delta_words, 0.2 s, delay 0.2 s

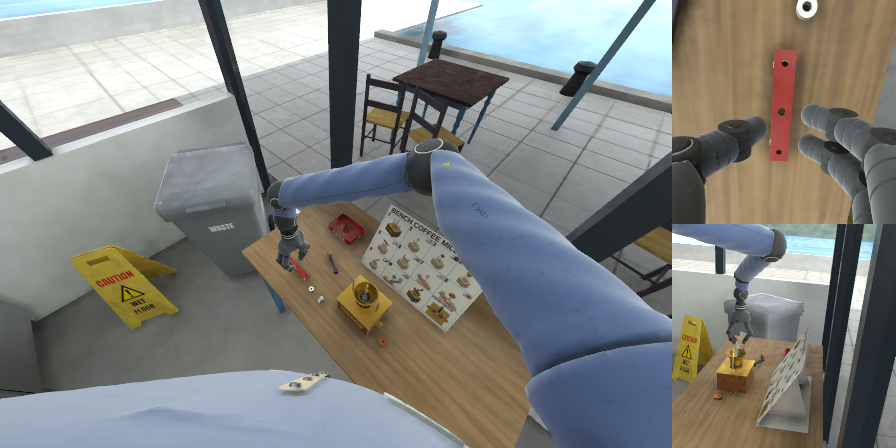R -167 864 517, -1 100 -1, -71 -1 -70, 29, tips 0 -26 176, 15 25 178, -15 25 178. Camera 947, 0 77 64, 100 0 0

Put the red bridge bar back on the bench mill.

R down 8 away 1 tipaway 1 open 1t500500500i500500500m500500500
